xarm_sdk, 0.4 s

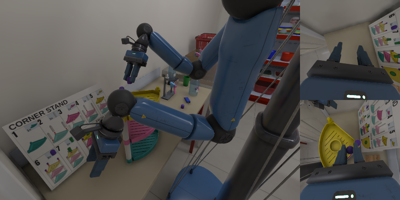R 460 167 1192, -5 63 -78, 100 8 0, 23. L 345 485 1054, 23 45 -86, 89 -46 0, 48. Base. Camera 55 606 1460, 47 -70 -54, -83 -56 0
right.set_servo_cartesian([460.1, 167.2, 1192.0, 179.9, -38.8, 94.4])
right.set_gripper_position(206)
left.set_servo_cartesian([345.0, 485.1, 1053.6, 179.9, -30.1, 63.0])
left.set_gripper_position(432)
base.move(0.0, 0.0, 0.0)

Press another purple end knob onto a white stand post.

right.set_servo_cartesian([416.0, 250.3, 1190.5, 179.8, -39.1, 103.7])
right.set_gripper_position(0)
left.set_servo_cartesian([344.8, 485.3, 1053.6, 179.9, -30.1, 63.0])
base.move(0.1, 0.1, 0.0)
